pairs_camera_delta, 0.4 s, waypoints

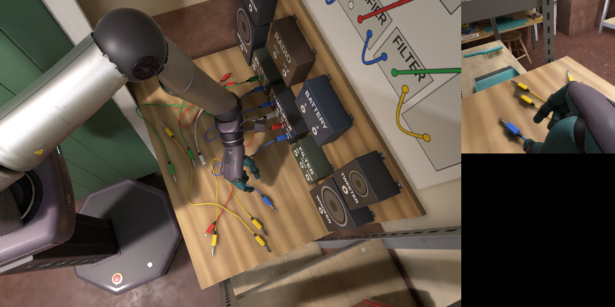R 66 82 834, 55 50 67, -43 86 -29, 13, tips 15 27 125, 15 67 126, 6 43 74, -10 40 66, -21 39 60. Base. Camera 892, 4 -30 -95

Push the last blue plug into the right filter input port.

position x=+28 y=+40 z=+22 rotation rx=+0.6 ry=-2.4 rz=-6.9 grip=+3 thumb thumb_x=+0 thumb_y=-2 thumb_z=+0 index index_x=+0 index_y=+1 index_z=+0 middle middle_x=+0 middle_y=+0 middle_z=+0 ring ring_x=+0 ring_y=+0 ring_z=-1 little little_x=+0 little_y=+0 little_z=+0 | base forward=+0 left=+0 turn_left=+0.0
